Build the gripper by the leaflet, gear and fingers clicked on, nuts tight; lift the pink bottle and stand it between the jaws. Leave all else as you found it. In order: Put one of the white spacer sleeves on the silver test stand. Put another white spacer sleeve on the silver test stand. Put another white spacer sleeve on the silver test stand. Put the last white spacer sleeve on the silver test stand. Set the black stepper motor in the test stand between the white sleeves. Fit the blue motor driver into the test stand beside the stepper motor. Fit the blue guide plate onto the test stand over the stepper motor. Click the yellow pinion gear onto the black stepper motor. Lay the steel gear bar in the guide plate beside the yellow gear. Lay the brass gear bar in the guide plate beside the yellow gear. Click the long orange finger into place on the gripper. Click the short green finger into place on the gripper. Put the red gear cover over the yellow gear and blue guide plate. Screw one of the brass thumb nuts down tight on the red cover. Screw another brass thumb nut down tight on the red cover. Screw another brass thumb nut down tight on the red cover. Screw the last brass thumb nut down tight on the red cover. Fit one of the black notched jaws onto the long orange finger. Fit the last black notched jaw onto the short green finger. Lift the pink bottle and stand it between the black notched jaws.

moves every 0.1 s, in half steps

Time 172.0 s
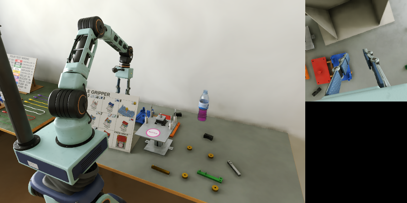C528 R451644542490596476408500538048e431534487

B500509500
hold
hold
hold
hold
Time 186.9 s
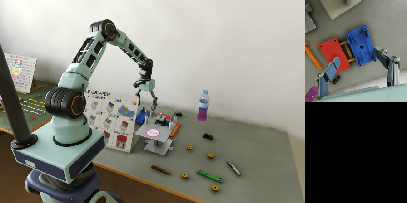C528 R489663543501600500413501549109e445538487

R462558530500480503500
R484544512500492500500
R497524502
hold
hold
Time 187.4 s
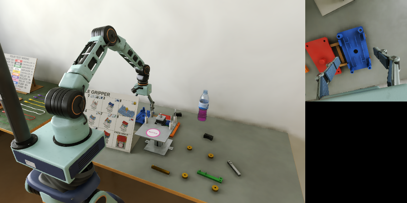C528 R485670545500600499410501544109e444545491

hold
R500514500
R502528499
R500540497500498500500
R500544497
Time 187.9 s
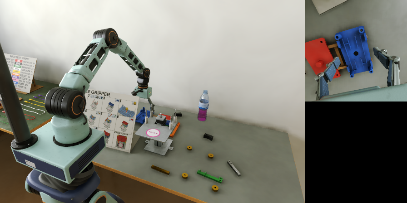C528 R485677545500600499410500543109e445547493

R502538499
R500526500
R500512500
hold
hold
R498500501500500500469
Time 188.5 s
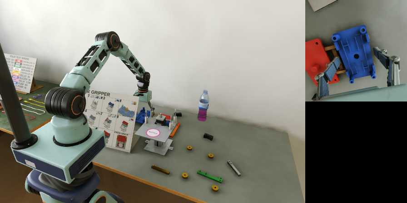C528 R485682545500600500410500543109e447551494

hold
R500500500
hold
hold
hold
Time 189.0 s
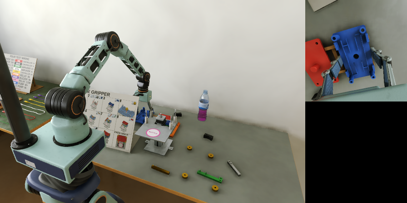C528 R485682545500600500410500543089e447551494

hold
hold
R500480500
R503456498500502500500
R518430484500512500500
R535416467500524500500
